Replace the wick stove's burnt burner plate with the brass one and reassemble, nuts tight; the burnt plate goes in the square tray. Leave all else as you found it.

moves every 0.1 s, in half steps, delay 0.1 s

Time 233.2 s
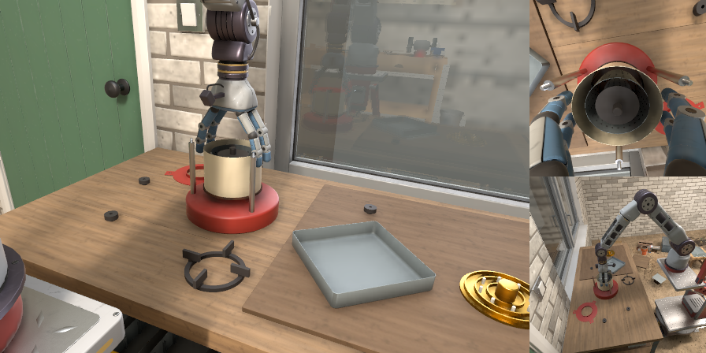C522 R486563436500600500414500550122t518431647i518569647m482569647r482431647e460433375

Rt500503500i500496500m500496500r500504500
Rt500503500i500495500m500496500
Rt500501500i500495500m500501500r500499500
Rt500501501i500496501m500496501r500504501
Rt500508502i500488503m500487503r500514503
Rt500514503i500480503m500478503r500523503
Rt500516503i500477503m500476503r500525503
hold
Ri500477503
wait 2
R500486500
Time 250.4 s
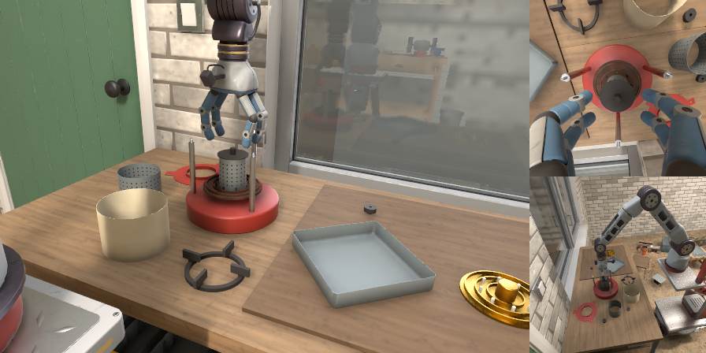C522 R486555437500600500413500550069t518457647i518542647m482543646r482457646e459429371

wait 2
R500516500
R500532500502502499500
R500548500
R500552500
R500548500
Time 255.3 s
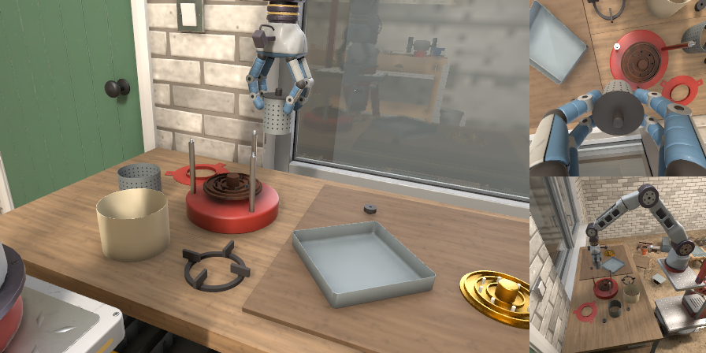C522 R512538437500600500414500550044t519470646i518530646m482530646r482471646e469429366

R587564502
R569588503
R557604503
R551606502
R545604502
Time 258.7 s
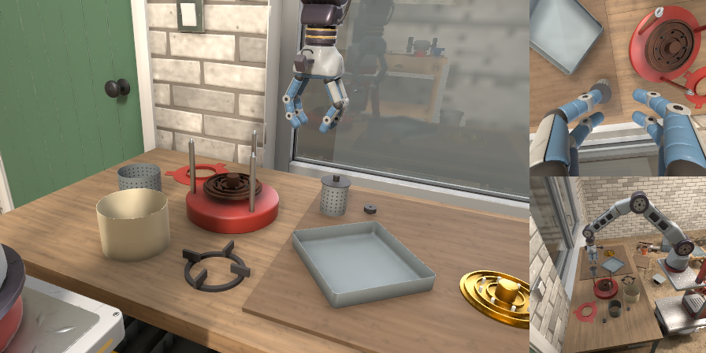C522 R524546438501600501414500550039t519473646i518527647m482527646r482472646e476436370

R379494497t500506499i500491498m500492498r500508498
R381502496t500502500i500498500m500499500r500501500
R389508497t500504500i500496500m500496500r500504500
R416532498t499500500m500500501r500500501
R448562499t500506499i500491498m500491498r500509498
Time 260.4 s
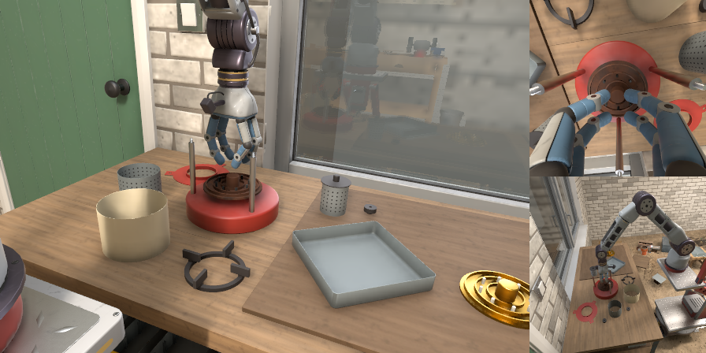C522 R486567437500600500414500550019t519482647i518517646m482517646r482483646e461435376

R500544500
R500554500
R500546500
R500528500
hold
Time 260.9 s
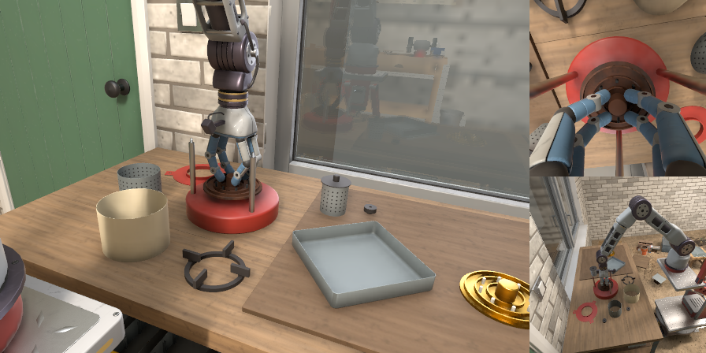C522 R486577436500600500414500550019t519482647i518517646m482517646r482483646e463440381

hold
Rt500502500i500499500m500499500r500501500
Rt500505500i500496500m500496500r500504500
Rt500505500
Rt500505500i500495500m500496500r500504500
Rt500505500i500495500m500496500r500504500
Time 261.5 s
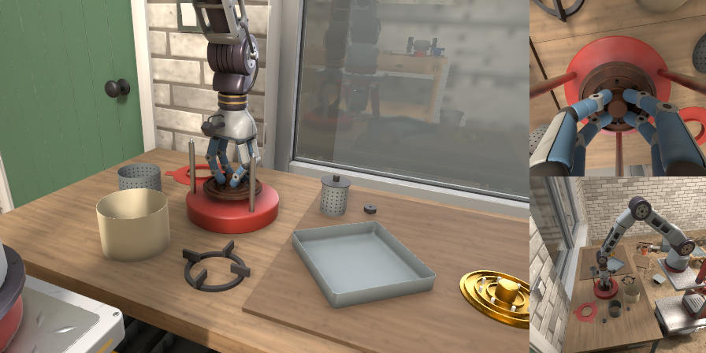C522 R486578436500600500414500550012t519486647i518514646m482515646r482485646e463441381

Rt500505500i500495500m500496500r500504500
Rt500505500i500495500m500496500r500504500
Rt500505500i500495500m500496500r500505500
Ri500495500m500495500r500505500
Ri500495500m500495500r500505500
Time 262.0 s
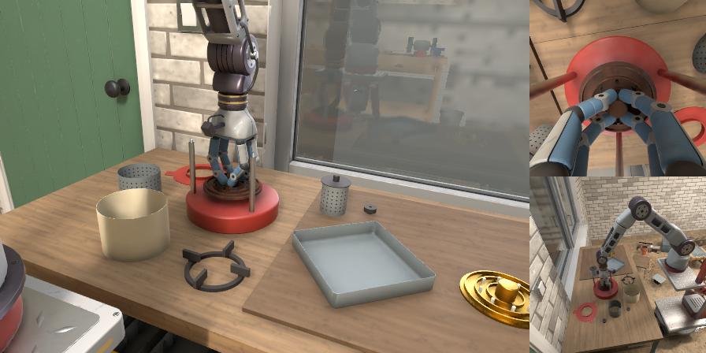C522 R486578436500600500414500550000t519492647i518509647m482510647r482490647e463441381

Rt500503499i500497499m500498499r500502499
Rt500509496i500489495m500490495r500510495
Rt499514493i500482490m500483491r500517491
Rt499516492i500478488m500479489r500521489
Rt499513494i500481491m500484492r500517492
Rt499510495i500484493m500488494r500513494
Rr500513494
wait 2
R500484500
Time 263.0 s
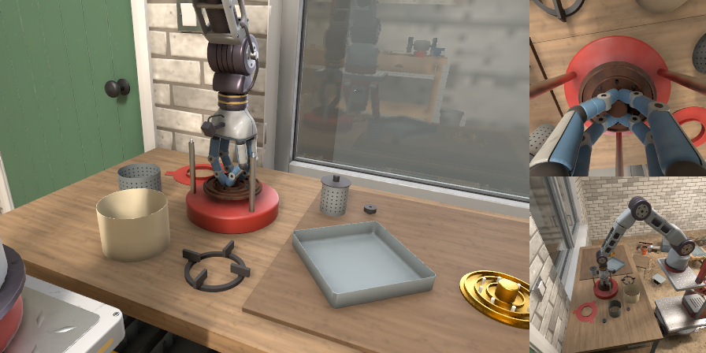C522 R486578437500600500414500550000t519496647i518507647m482506646r482494646e463441381

R500462500
R500432500500500500500t499511495i500483492m500487494r500514494
R500408500t499512494i500481491m500485493r500516492
R501390502t499514493i500479489m500483491r500518491
R500390500m500482490r500519490
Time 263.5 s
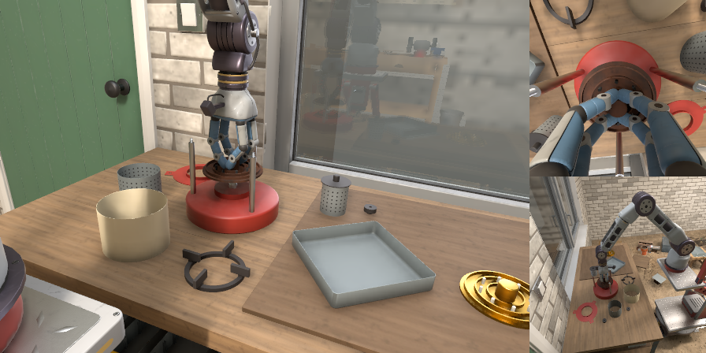C522 R486565436500600500414500550000t519496647i518507647m482506646r482494646e461434376

R500412500
R500442500m500482491
R500472500
hold
hold
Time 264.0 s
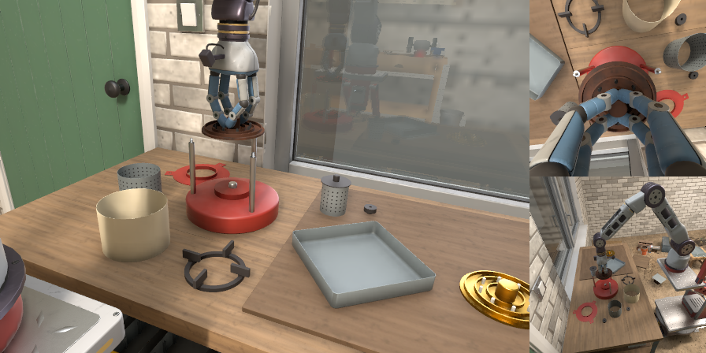C522 R486546436500600500414500550000t519496647i518507647m482505646r482494646e457425367

hold
R511494491
R528490477
R553490454
R574496435
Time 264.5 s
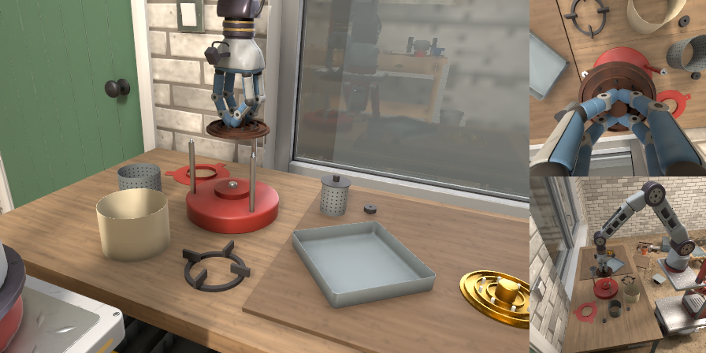C522 R490545433500600500414500550000t519496647i518507647m482505646r482494646e458425365

R589498423
R595502417
R597512416
R595524417
R589544423
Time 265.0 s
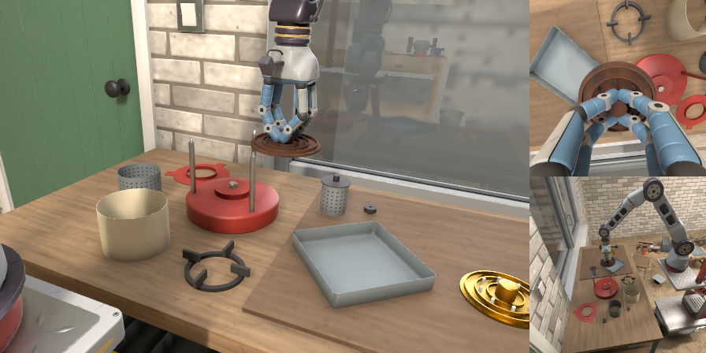C522 R514547412500600500414499550000t519496647i518507647m482505646r482494646e469422356

R583562428
R575578434
R570586438
R567586443
R561578448
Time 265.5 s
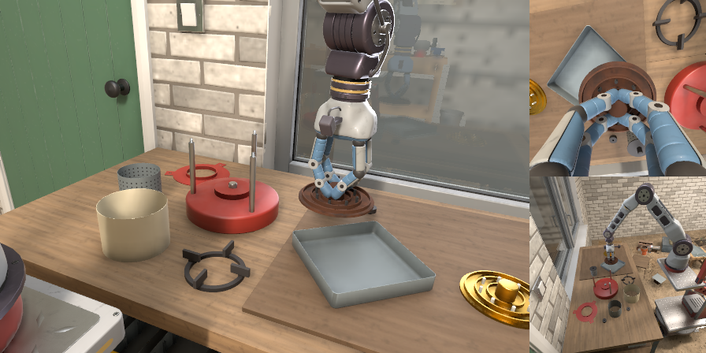C522 R535566394499600500414499550000t519496647i518507647m482505646r482494646e486430353

R545560461
R528538475
R514518489
hold
hold
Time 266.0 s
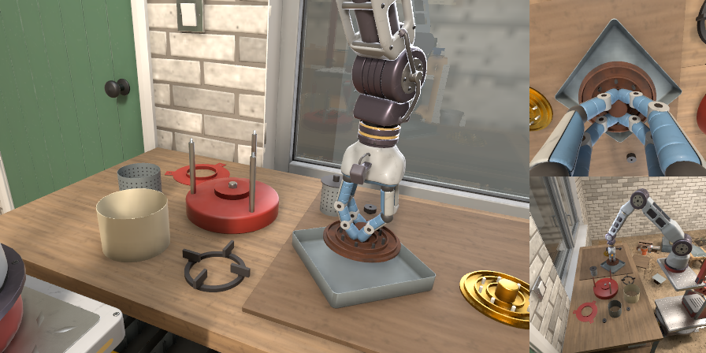C522 R544578387500600500414500550000t519496647i518507647m482505646r482494646e497439353

hold
hold
R498514501
R500530503
R500544503
R500546500
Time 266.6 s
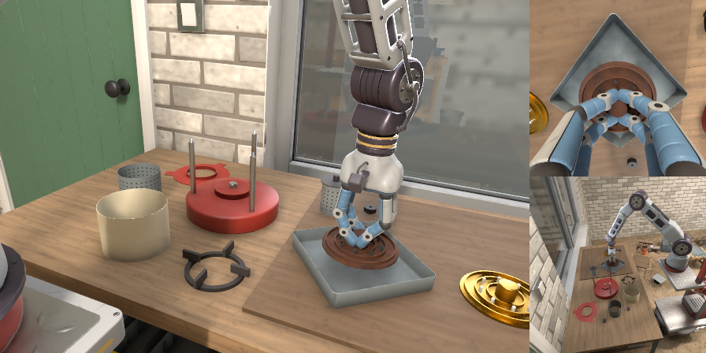C522 R544582387500600500414500550000t519496647i518507647m482505646r482494646e499441354

R500540500
R500528500
R501512502t499508495i500486492m500489494r500512493
Rt499497498i500499497m500501498r500500498
R500500500t499489500i500508500m500510501r500491501
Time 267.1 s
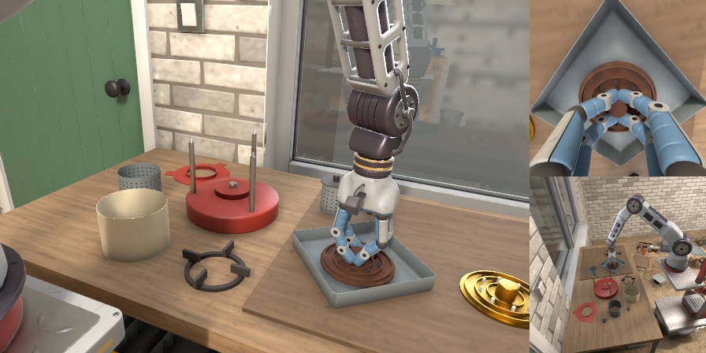C522 R544590387500600500414500550000t519495646i518507647m482506646r482494646e502447357

Rt499489500i500510500m500511501r500490501
Rt499489501i500511501m500511502r500489501
Ri500506501m500505501
Rt500499500i500501500m500501500r500498500
Rr500501500
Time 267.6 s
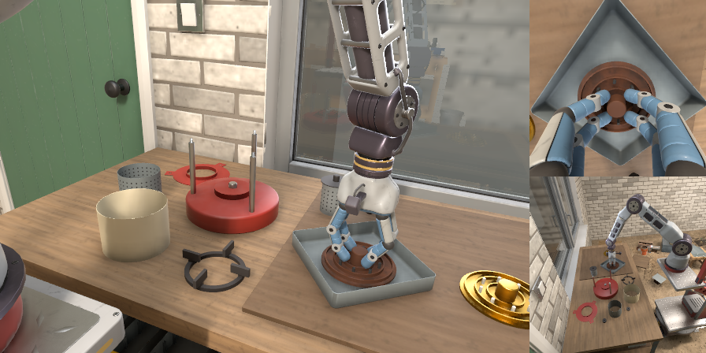C522 R544590387500600500414500550019t518482646i518517647m482517647r482482646e502447357

Rt500502500
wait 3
R500478500
R502454499
R511430494
R528424490t500499500i500501500m500501500r500499500
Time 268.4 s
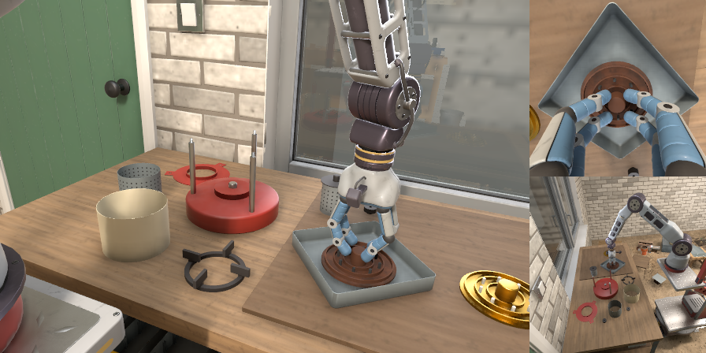C522 R544585387500600500414500550016t518484646i518516647m482517646r482484646e500444356

R562442478
R596474466
R617496457
R623500454
R626502455
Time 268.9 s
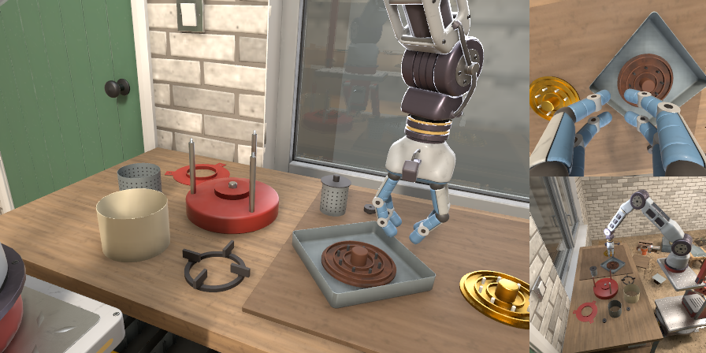C522 R563574380500600500414500550018t518483646i518517647m482517646r482483646e505443347

R624504456
R615508458499500498500
R599512463
R564524477
R530534489
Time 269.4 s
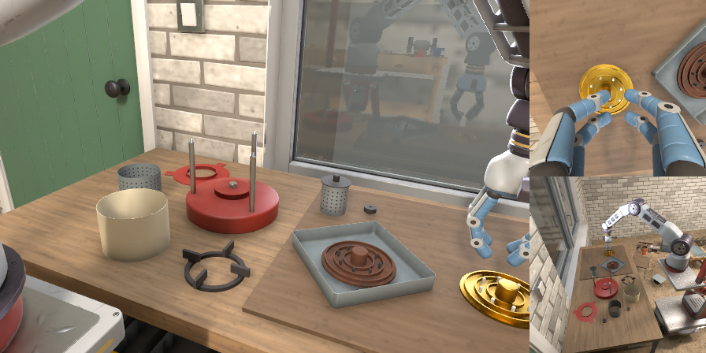C522 R593575369499600500414499550018t518483646i518517647m482518646r482483646e520460340

R507526497
hold
hold
hold
hold
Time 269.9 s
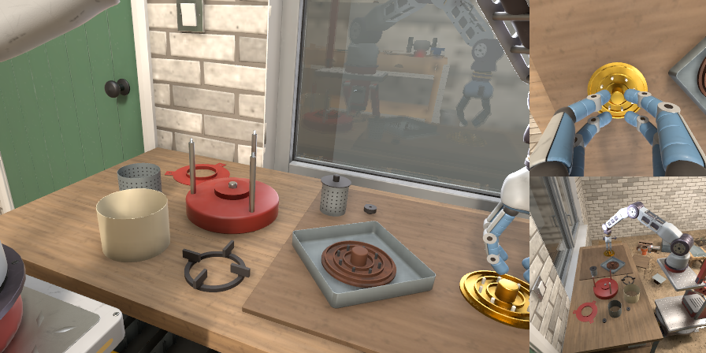C522 R597580367500600500414500550018t518483646i518517647m482518646r482483646e523465340

hold
hold
R501522502
R503544503
R503554503
R501546502
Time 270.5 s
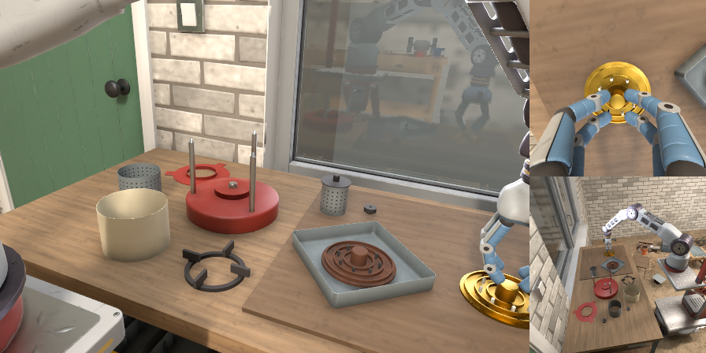C522 R597586368500600500414500550018t518483646i518517647m482518646r482483646e524468340

R500528500
R500510500
R500500500
Rt500501500i500498500m500499500r500501500
Rt500504500i500495500m500495500r500505500
hold
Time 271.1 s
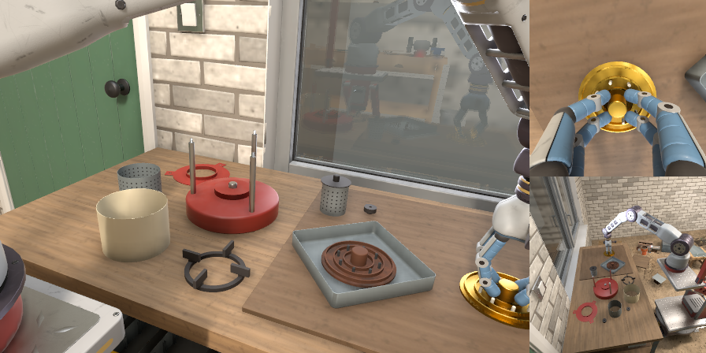C522 R598591368500600500414500550018t518483646i518517647m482517646r482483646e526473341

Rt500504500i500495500m500495500r500505500
Rt500504500i500495500m500495500r500505500
Rt500504500i500495500m500495500r500505500
Rt500504500i500495500m500495500r500505500
Rt500502500i500495500m500495500r500499500
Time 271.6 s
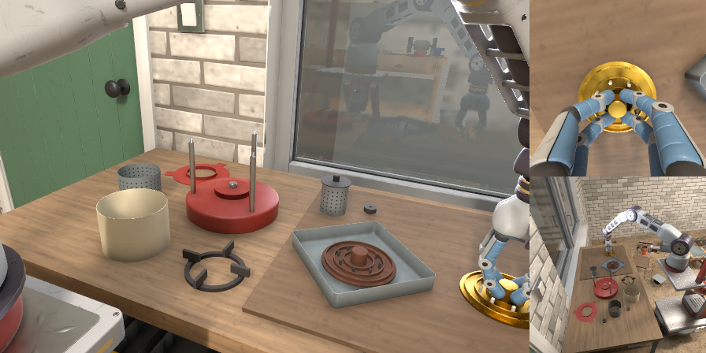C522 R598591368500600500414500550005t518489646i518510647m482510647r482489647e526473341

Rt500502499i500497498m500497498r500504498
Rt500507497i500490495m500490495r500511495
Rt500512494i500484491m500484491r500519491
Rt500513493i500482490m500481490r500520490
Rt500511494
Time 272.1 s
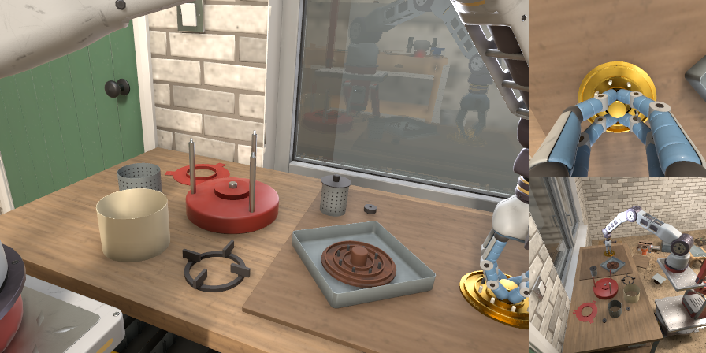C522 R598591368500600500414500550000t519493645i518506645m482506645r482493645e526473341

Ri500483491m500484492
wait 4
R500496500
hold
hold
hold
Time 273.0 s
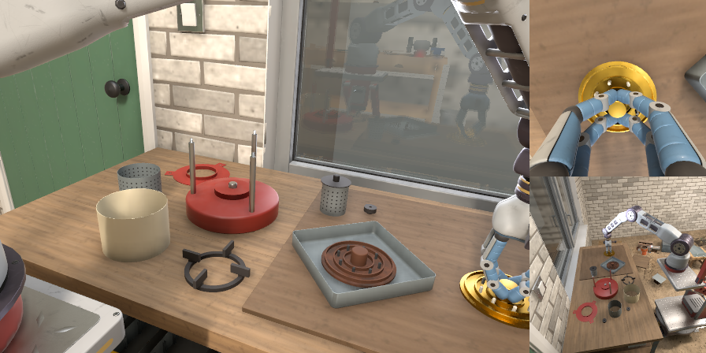C522 R597591368500600500414500550000t519494645i518505645m482505645r482494645e526473341

R500482500
R500466500
R500456500
R500458500
R501470502
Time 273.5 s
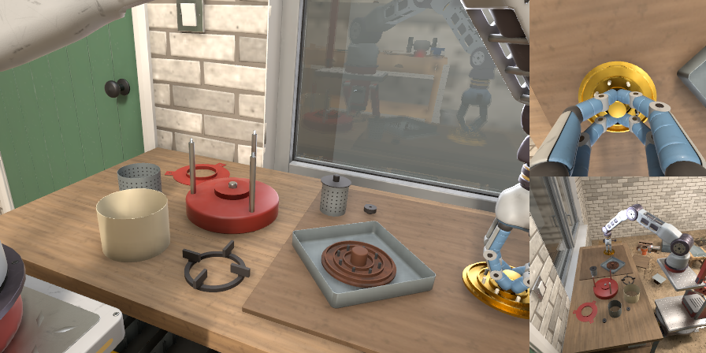C522 R597586368500600500414500550000t519494645i518505645m482505645r482494645e524469341

hold
R500498500
hold
R498496501
R485492510
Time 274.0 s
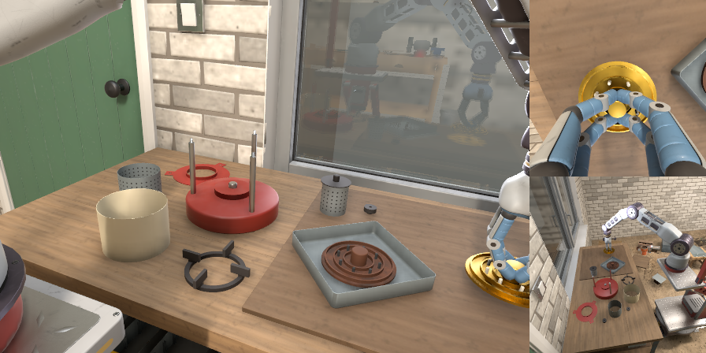C522 R598582368500600500414500550000t519494645i518505645m482505645r482494645e523467340

R467482519
R444470535
R424462546
R409454556
R406452558
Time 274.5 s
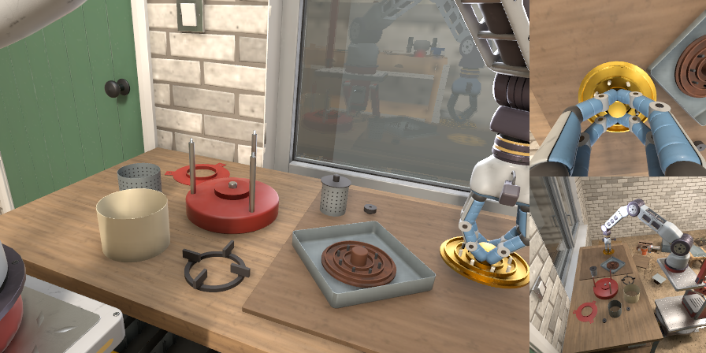C522 R586577375500600500414500550000t519494645i518505645m482505645r482494645e517457344

R403452561
R401452559
R401450559
R404450560
R404452560
